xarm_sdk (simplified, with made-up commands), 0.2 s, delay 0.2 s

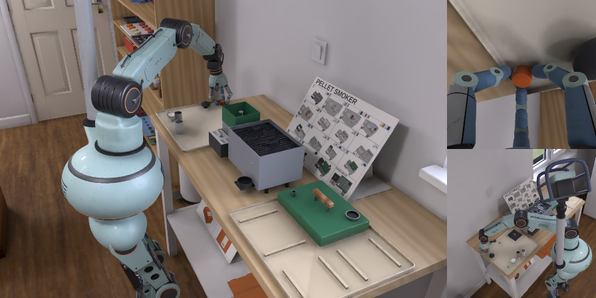R 552 440 24, 20 1 -98, -51 85 -9, 35, tips 0 -25 146, 22 13 146, -22 13 146. Base. Camera -185 -1200 786, 36 79 -50, 91 -41 -1
arm.set_servo_cartesian([551.5, 440.2, 24.5, -174.6, 10.3, -148.2])
arm.set_gripper_position(210)
arm.move_thumb(0.0, -25.3, 146.0)
arm.move_index(22.1, 12.8, 146.3)
arm.move_middle(-22.4, 12.7, 146.4)
base.move(0.0, 0.0, 0.0)

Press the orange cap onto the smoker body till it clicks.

arm.set_servo_cartesian([551.2, 440.3, 23.1, -174.8, 10.1, -148.2])
arm.set_gripper_position(143)
arm.move_thumb(0.0, -22.6, 146.2)
arm.move_index(17.9, 11.0, 146.5)
arm.move_middle(-17.8, 10.8, 146.7)
base.move(0.1, 0.0, 0.0)
